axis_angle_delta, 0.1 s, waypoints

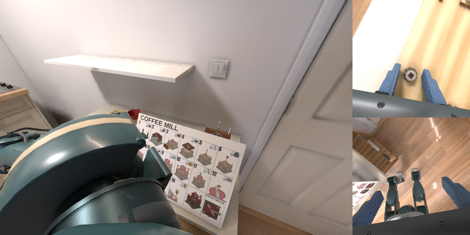R 391 -143 418, 0 0 -100, 0 -100 0, 110. L 52 676 34, -31 34 -89, 73 68 0, 41. Base. Head 57 34. Camera 77 75 558, 45 69 -56, 84 -54 0

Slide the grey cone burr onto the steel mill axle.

right position: 0.0 0.0 0.0
left position: 0.1 -0.1 -0.8; rotation: -0.18 0.56 -0.81 0.3
base: 0.0 0.0 0.0
head: -0.2 0.0
